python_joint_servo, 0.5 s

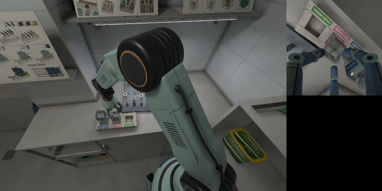R joints -26 31 101 -3 44 -57, 453 223 970, 0 1 -100, 10 100 1, 46, tips 0 -31 146, 27 15 146, -26 15 146. Torso joints 312. Base. Camera 42 182 1561, 61 -24 -76, -37 -93 0
arm.servo_j([-0.450, 0.537, 1.762, -0.044, 0.763, -0.991])
arm.gripper.move(0.046)
arm.move_thumb(0.000, -0.031, 0.146)
arm.move_index(0.027, 0.015, 0.146)
arm.move_middle(-0.026, 0.015, 0.146)
torso.move(0.312)
base.move(0.000, 0.000, 0.000)

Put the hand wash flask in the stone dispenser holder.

arm.servo_j([-0.305, 0.433, 1.797, -0.019, 0.827, -0.964])
arm.gripper.move(0.047)
arm.move_thumb(0.000, -0.032, 0.146)
arm.move_index(0.028, 0.016, 0.146)
arm.move_middle(-0.027, 0.016, 0.146)
